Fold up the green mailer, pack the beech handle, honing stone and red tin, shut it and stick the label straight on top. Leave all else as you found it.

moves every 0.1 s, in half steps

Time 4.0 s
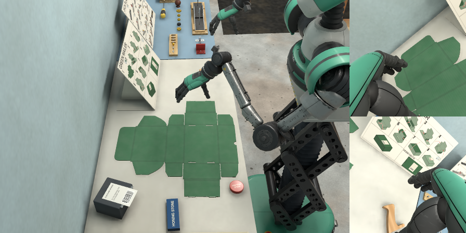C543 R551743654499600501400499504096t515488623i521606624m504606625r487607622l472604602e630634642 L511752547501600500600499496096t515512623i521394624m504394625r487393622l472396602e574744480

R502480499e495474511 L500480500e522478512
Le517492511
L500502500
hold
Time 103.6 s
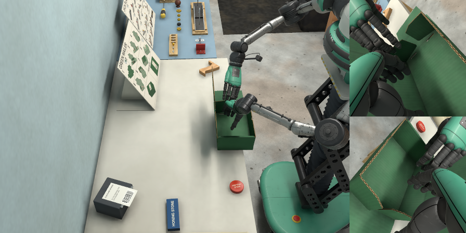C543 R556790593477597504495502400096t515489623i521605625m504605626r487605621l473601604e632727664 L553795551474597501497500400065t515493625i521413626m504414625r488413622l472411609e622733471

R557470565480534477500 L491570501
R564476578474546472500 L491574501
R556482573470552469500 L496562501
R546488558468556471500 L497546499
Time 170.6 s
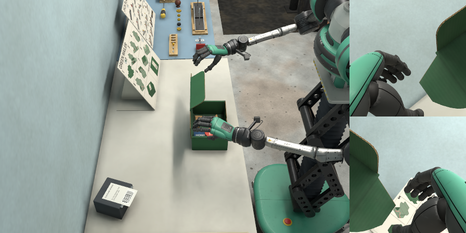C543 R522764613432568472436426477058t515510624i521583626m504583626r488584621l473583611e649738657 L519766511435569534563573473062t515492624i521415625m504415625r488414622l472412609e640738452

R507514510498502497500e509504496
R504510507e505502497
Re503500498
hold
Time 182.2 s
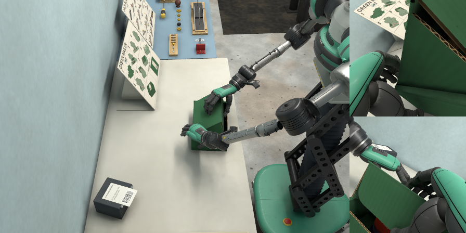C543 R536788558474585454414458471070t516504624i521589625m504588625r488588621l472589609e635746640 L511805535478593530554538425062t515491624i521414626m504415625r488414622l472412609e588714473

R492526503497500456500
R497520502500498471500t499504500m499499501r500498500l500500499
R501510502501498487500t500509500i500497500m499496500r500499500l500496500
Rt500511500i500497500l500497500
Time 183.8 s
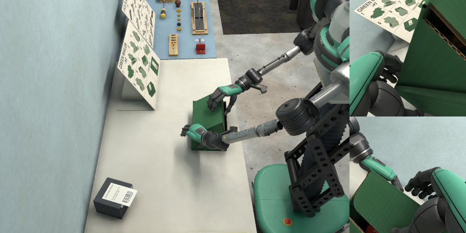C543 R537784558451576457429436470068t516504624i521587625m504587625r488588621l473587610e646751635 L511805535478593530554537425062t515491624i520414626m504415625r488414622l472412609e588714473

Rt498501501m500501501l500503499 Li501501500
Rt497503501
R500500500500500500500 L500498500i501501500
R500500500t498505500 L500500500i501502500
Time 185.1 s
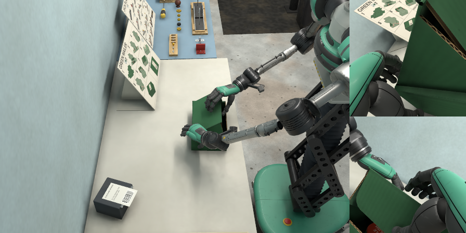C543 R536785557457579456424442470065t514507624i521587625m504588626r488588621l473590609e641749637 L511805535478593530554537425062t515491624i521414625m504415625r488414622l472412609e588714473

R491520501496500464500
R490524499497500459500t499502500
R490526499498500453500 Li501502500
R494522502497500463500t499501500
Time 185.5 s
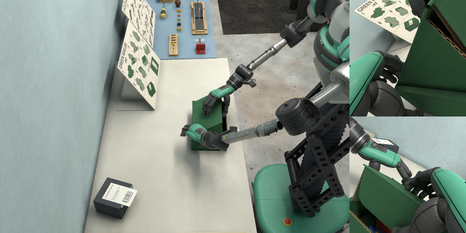C543 R534789557481587454411465472067t514506624i521588625m504589625r488588621l473590609e628743642 L511805535478593530554537425062t515491624i521414625m504415625r488414622l472412609e588714473

Rm500497500
Rt500504500r499499500
Rm499495500
Rt500502500i500503500m499497500r499501501l500502499 Li500503500
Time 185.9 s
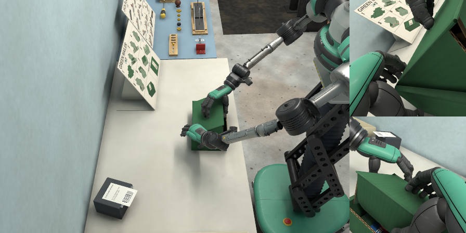C543 R534790557486587453408471472069t514505624i521587625m505591625r488589621l473590609e626741642 L511805535478593530554537425062t515491624i521414625m504415625r488414622l472412609e588714473

R508504509504502499500t500501500m499498500r499502501l500503499 L491498494500500500500
R520500520509504506500t500501500r499502501l500502500 L480498484500498500500
R529498522511508509500t499501500r499501500l500501500 L478492478i500501500
R530500513511510509500m499496500 L486486478i500498500
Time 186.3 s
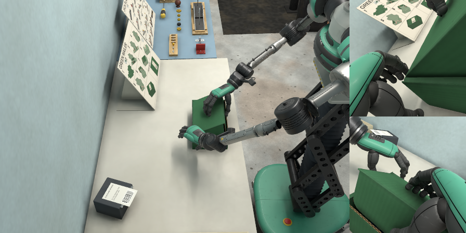C543 R537790560481589458409468474073t516504624i521590625m504592625r487592622l473592608e632744643 L508804532478593530555537425061t515491624i521417625m504415625r488414622l472412609e588714474

R527510501508514509500m500495500 L492470481
R526522495508516509500t499500500r500499500 L497452485
R523528492507516507500t500499500 L498438487
R518528495506512506500m500494500r501498500 L500436486
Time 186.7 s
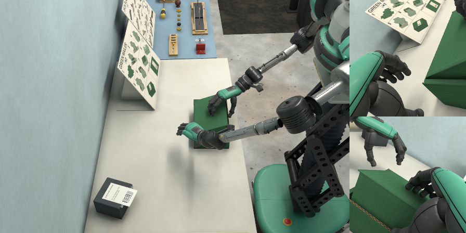C543 R542792560471589465409463481073t515504624i521591625m504593625r487593622l473593608e644750635 L507795529478593530555538425062t515491624i521415625m504415625r488414622l472412609e587707468

R515528497505506504500 L512442482501496502500
R512528499503502505500m500493499 L528450477504492502500
R510524501501500504500m500492499r500498499 L540460473505490504500
R509524499501500504500r500499500 L544468473506490506500
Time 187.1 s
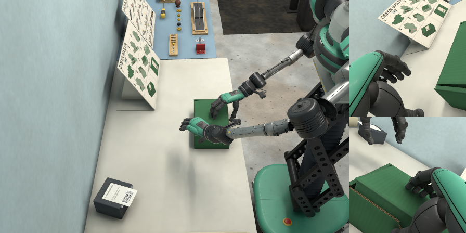C543 R543797560466589468410460483072t515504624i521590625m504591625r488591622l473593608e649752631 L512784524474592531558540429062t515491624i521415625m504415625r488414622l472412609e593700455

R506518498499500503500 L536482481505492504500
Rm500494500r500501500 L516492492
hold
Rm500495501
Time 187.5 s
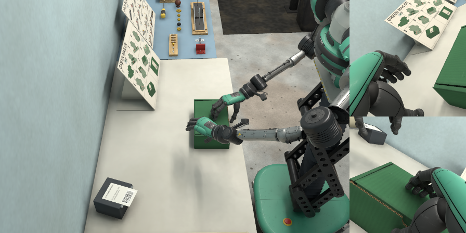C543 R544799560465588468411458483071t515504624i521590625m504590625r488591621l473593608e650753629 L516782522471590532560543432062t515491624i521415625m504415625r488414622l472412609e600702449

hold
R503504501m499496501
Rm499497500
Rm499498500
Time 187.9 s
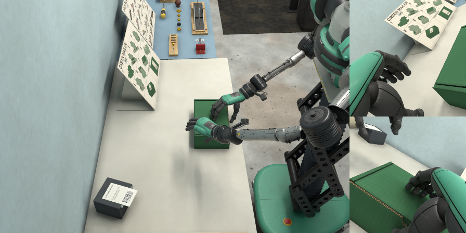C543 R544799560465588468411458483071t515504624i521590625m504589626r488591621l473593608e650753629 L516782522472590532560543432062t515491624i521415625m504415625r488414622l472412609e599702449

R503500501m500498500 L497504495499496503500t500495500i500505500m500505500r500504500l500505500
R503488501 L490512478499486510500t500489500i500510500m500510500r500510500l500510500
R502478499 L486520461498478516500t500495500i500502500m500501500r500507500l500505500
R501470497m500502500 L485522452499476520500t500501500i500501500m500501500r500501500l500500499
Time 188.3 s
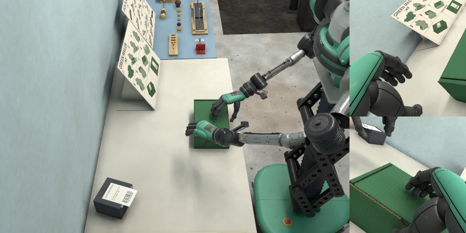C543 R544797560465588468411458483070t515504624i521590625m504587626r488591621l473593608e650752630 L514784518464589529563546437047t515484624i521422625m504421625r488422622l472420609e605710447

R502470499m500503500 L486522449497474521500t500498500i500504500m500504500r500503500l500503500
R500468500e492494517 L486524449497472521500t500494500i500504500m500503500r500504500
R498468501 L483524449497472521500t501484498i499508499m501504499
R499468503m500501500 L481528446497470524500t500498500i500501500m500502500
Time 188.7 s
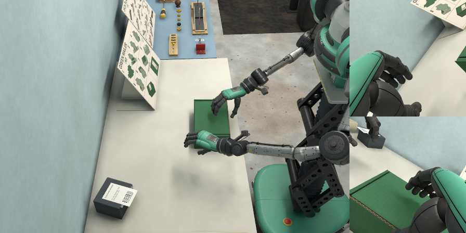C543 R544790560465588468411458483072t515504624i521590625m504590626r488591621l473593608e649751633 L510788507447583519566555449038t516478624i521426625m504424625r488425622l472423609e620729451

R506458508 L477532436497464528500t500496500i500504500m500504500
R508448516 L474542421495456532500t499506501i500498501m500501501
R512448521 L475548411494450535500
R513456523 L476550417496452534500i500498500m500499500e497552626
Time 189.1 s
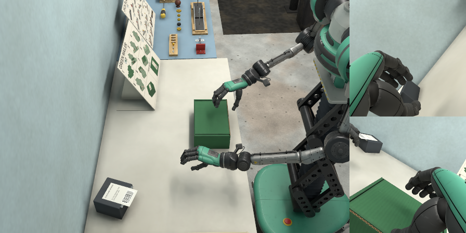C543 R546781563465588468411458483072t515504624i521590625m504591626r488591621l473593608e649749638 L504795491427569499565568467038t515479624i521426626m504426626r488425622l472423609e631748472

R508472516 L487536451495468522500e484522580
L494514484497486509500
R500498500
hold
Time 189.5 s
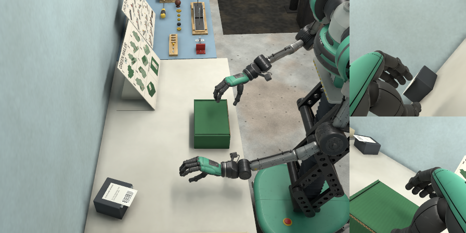C543 R547777565465588468411458483072t515504624i521590625m504591626r488591621l473593608e650748641 L502800484422561487562574474040t515481624i521426625m504425625r488425622l472423609e629750482

hold
hold
L498498504
R499500503
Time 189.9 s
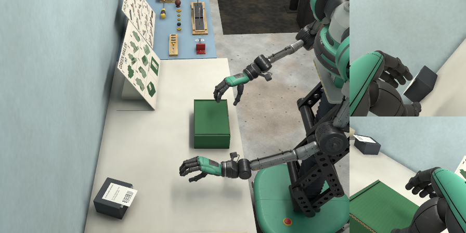C543 R547777565465588468411458483072t515504624i521590625m504591626r488591621l473593608e650748641 L502799484422561487562574474040t515481624i521426625m504425625r488425622l472423609e629750482

hold
hold
hold
B502501500
B507503501
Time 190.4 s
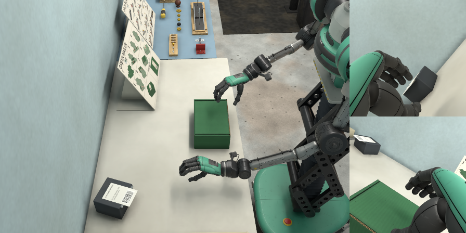C543 R547777565465588468411458483072t515504624i521590625m504591626r488591621l473593608e649748641 L501799484422561487562574474040t515481624i521426625m504425625r488425622l472423609e628750482

B514506503
B522510504
B529513504
B534515505
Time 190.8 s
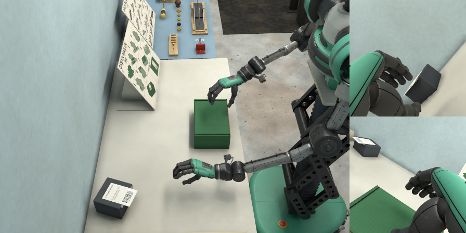C543 R538777561465588467411458482072t515504624i521590625m504591626r488591621l473593608e640748638 L494799479422561486562574475040t515481624i521426625m504425625r488425622l472423609e620750478

B538517507
B540518507
B540518507
B539517506
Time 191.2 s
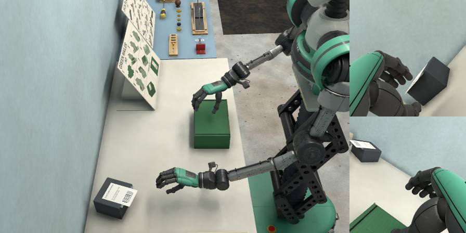C543 R520777552466588467411458480072t515504624i521590625m504591626r488591621l473593608e621748631 L478799469422561484563574476040t515481624i521426625m504425625r488425622l472423609e605750471

B536516506
B531514505
B524511504
B517507503
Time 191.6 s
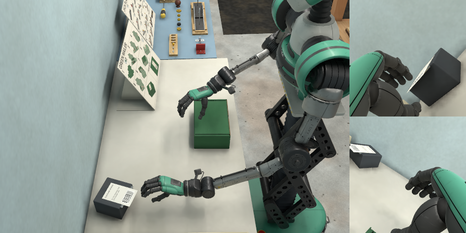C543 R506777544467588466411459479072t515504624i521590625m504591626r488591621l473593608e606748625 L465800461423561483563574477040t515481624i521426625m504425625r488425622l472423609e593750465

B509504502
hold
hold
R503498501
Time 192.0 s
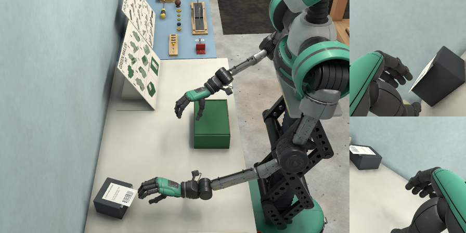C543 R505777543467588466412458478072t515504624i521590625m504591626r488591621l473593608e604748624 L464799460423561483563574477040t515481624i521426625m504425625r488425622l472423609e591750464

hold
hold
L469502501t500496500i500504500m500504500r500504500l500503500
L443500504t500494500i500505500m500505500r500505500l500505500
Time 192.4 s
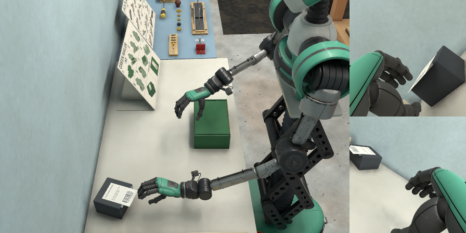C543 R505777543467588466412458478072t515504624i521590625m504591626r488591621l473593608e604748624 L461800460423561483563574477038t515480624i521427625m504426625r488426622l472424609e588750464

L435498507i500505500m500505500r500505500l500505500
L445502508t500495500i500505500m500505500r500505500l500505500
L462500504t500496500i500505500m500505500r500505500l500505500
L479498502t500496500i500505500m500505500r500506500l500505500
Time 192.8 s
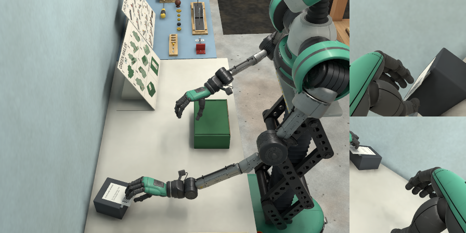C543 R505777543467588466412458478072t515504624i521590625m504591626r488591621l473593608e604748624 L450800461422561483563574477024t515473625i521434625m504433625r488433622l472431609e572743467

L493496500t500495500i500505500m500505500r500506500l500505500
L497492499i500505500m500505500r500506500l500505500
L500492500t500496500i500506500m500505500r500506500l500505500
L502492499t500495500i500506500m500506500r500506500l500506500
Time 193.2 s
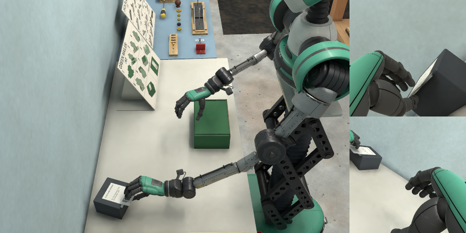C543 R505777543467588466412458478072t515504624i521590625m504591626r488591621l473593608e604748624 L449799461423561483563574477013t515468625i521440626m504440626r488441622l472437609e571743467

L500492500t500495500i500506500m500506500r500506500l500506500
L500494500t500495500i500506500m500506500r500506500l501506500
Lt500495500i500506500m500506500l501506500
Lt500495500
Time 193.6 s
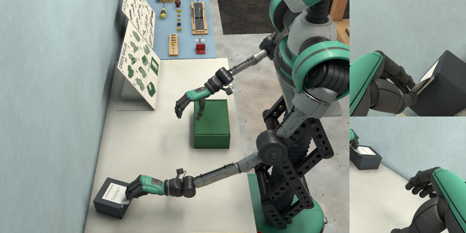C543 R505777543467588466412458478072t515504624i521590625m504591626r488591621l473593608e604748624 L449797461423561483563574477001t515462625i521447626m504447626r488448622l473445609e573743467

Lm500501499r500502500
Lt500492497i499506497m500502498r500504500l500505500
Lt501486494i499510496m500503498
Lt502482493i499512495m500505498
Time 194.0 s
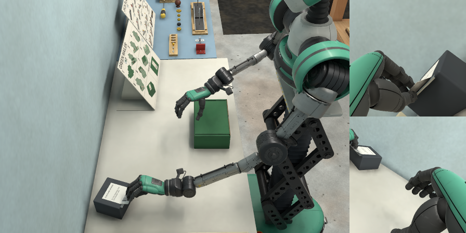C543 R505777543467588466412458478072t515504624i521590625m504591626r488591621l473593608e604748624 L449797461422561483563574477000t515461625i521447626m504449625r487452622l472450610e573743467

Lt502483493r501503498
Lm501504498r501503498
L500494500i499512495
L502484499r500501499
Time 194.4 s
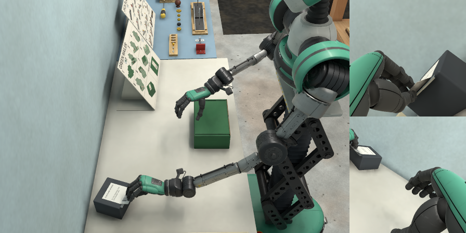C543 R505777543467588466412458478072t515504624i521590625m504591626r488591621l473593608e604748624 L448797461422561483563574477000t516460624i521448626m504450625r488453621l473452609e573743467

L503476501
L504472499t501485494
L504468499501498504500t500491497i499509497m500503499
L504468499502498506500
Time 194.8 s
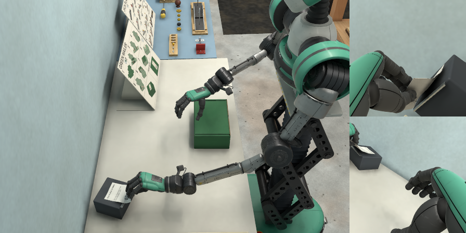C543 R505777543467588466412458478072t515504624i521590625m504591626r488591621l473593608e604748624 L449792461422560483563575478000t515459624i521448626m504449625r488453621l473452609e578746466

L508468497503500512500
L511466495506502520500
L516466494508500523500t501489496
L520466494508500523500t501487495m500504498
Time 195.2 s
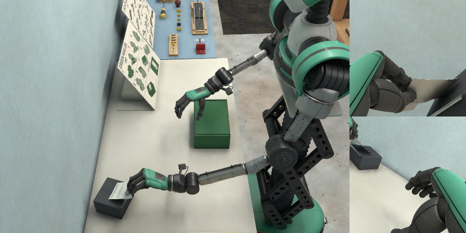C543 R505777543467588466412458478072t515504624i521590625m504591626r488591621l473593608e604748624 L451784460415551485553582481000t515460624i521449626m504449625r488453621l473452609e582747465

L526464492508500523500t502485495i499510496
L529462490508500523500t502485494m500505497
L523470492506500520500
L513486494
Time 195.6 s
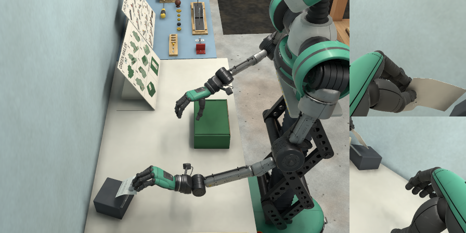C543 R505777543467588466412458478072t515504624i521590625m504591626r488591621l473593608e604748624 L456777459408538488539591486000t515459624i520448626m504449625r488453621l473452609e587749464

hold
hold
hold
hold
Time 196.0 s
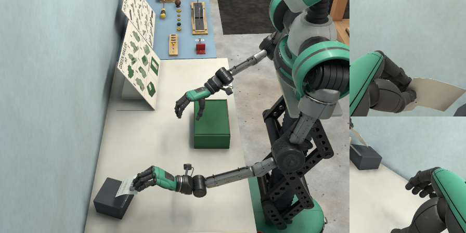C543 R505777543467588466412458478072t515504624i521590625m504591626r488591621l473593608e604748624 L457776458408537488538591486000t515459624i520449626m503449625r488453621l473452609e587749464

hold
L500500500
hold
hold
L501500502
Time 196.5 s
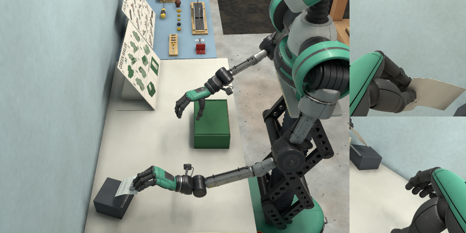C543 R505777543467588466412458478072t515504624i521590625m504591626r488591621l473593608e604748624 L457776458408537488538591486000t515459624i520449626m503449625r488453621l473452609e587749464

L501496509
L504488524501504502500e511502498
L509480542e518504495
L515474559501506504500e525506498
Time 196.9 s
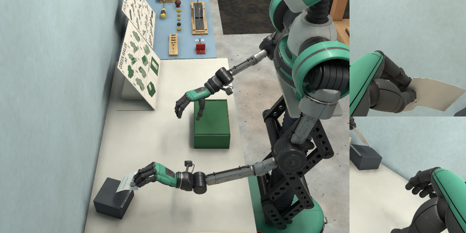C543 R505777543467588466412458478072t515504624i521590625m504591626r488591621l473593608e604748624 L458774463407536489538592486000t515459624i520449626m503449625r488453621l473452609e589750464

L525468577501506504500e533510502
L535464592502504506500t501486494i500511495m501504498e539512505
L547464601502502506500e544512509
L556468599503498508500e547510510
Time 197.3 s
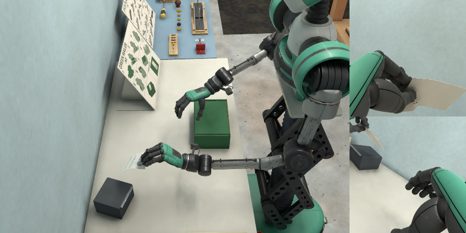C543 R505777543467588466412458478072t515504624i521590625m504591626r488591621l473593608e604748624 L465767482406533492534593486000t515459624i521449625m504449625r488453621l473452609e598752465

L567474594503494508500e545506506
L579484590503488508500e539504498
L587496581503482508500e527500490
L587512567503478508500e512498485
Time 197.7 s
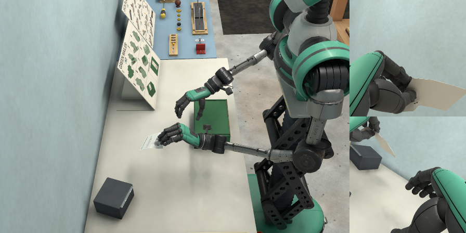C543 R505777543467588466412458478072t515504624i521590625m504591626r488591621l473593608e604748624 L481763501405528485530595491000t515459623i522449625m504449625r488453621l473452609e606753465

L584520550503478508500e498496487
L575526537502478506500e491498494
R500500500 L568528530499480506500e488500501
L562528524499482506500e489500505
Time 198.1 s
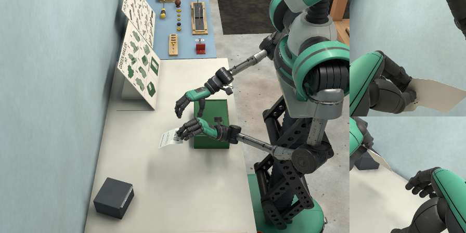C543 R505777543467588466412458478072t515504624i521590625m504591626r488591621l473593608e604748624 L498768510408525471527596497000t515459623i522449625m504449625r488453621l473452609e606753464

L553526518499486506500e490500507
L542520513499490503500e491500508
L529516507499492503500e496502508
L515508504t501486495i498510496m500506497e496502505
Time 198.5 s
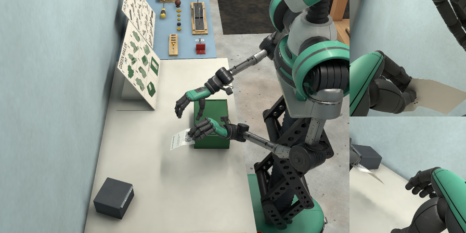C543 R505777543467588466412458478072t515504624i521590625m504591626r488591621l473593608e604748624 L508772512410522463525597499000t515459623i522449625m504449625r488453621l473452609e604753465

hold
L500498500
hold
hold
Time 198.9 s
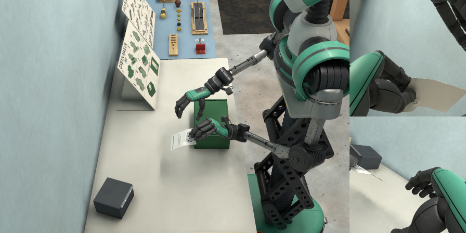C543 R505777543467588466412458478072t515504624i521590625m504591626r488591621l473593608e604748624 L509773512410522463524597499000t515459624i520449626m503449625r488453621l473452609e604753466

hold
B498496500
B494489500
B491482499
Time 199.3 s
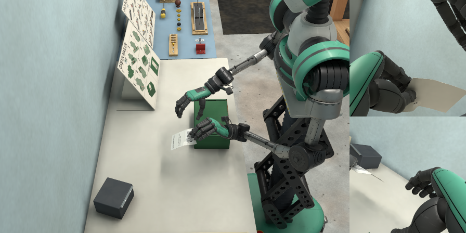C543 R505777544467588467412459478072t515504624i521590625m504591626r488591621l473593608e605748626 L509773513410522463524597499000t515459624i520449626m503449625r488453621l473452609e605753468

B488476499
B485470499
B483466499
B481463499
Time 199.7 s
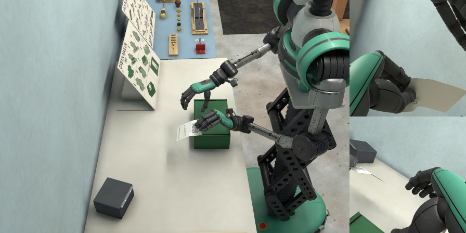C543 R512777557467588466412458479072t515504624i521590625m504591626r488591621l473593608e611748638 L516773527410522463524597498000t515459624i520449626m503449625r488453621l473452609e611753480

B480460499
B479459499
B479459499
B480460499
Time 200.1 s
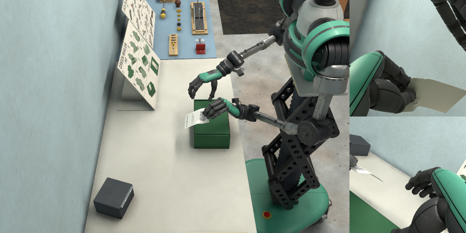C543 R521777575467588466412458479072t515504624i521590625m504591626r488591621l473593608e620748655 L525773544410522463524597498000t515459624i520449626m503449625r488453621l473452609e620753497

B481462499
B483466499
B485471499
B488477499
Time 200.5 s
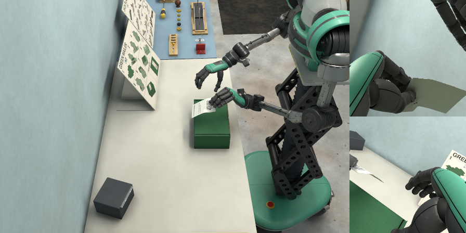C543 R528777590466588466412458479072t515504624i521590625m504591626r488591621l473593608e628748670 L532773560409522464524597498000t515459624i520449626m503449625r488453621l473452609e627753512

B491483499
B495490499
hold
hold
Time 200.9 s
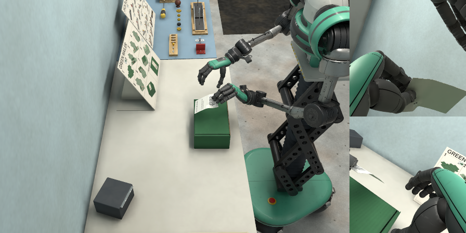C543 R531777595466588466411458480072t515504624i521590625m504591626r488591621l473593608e631748675 L535773565409522464524597498000t515459624i520449626m503449625r488453621l473452609e629753516

Rt500501500i500498500m500499500r500498500l500499500 L488518493501500502500
Rt500507500i500493500m500493500r500493500l500494501 L484532494
Rt500512500i500487500m500488500r500488500l500489501 L488538496
R501500502500498500500t500512500i500487500m500488500r500488500l500486501 L497536499
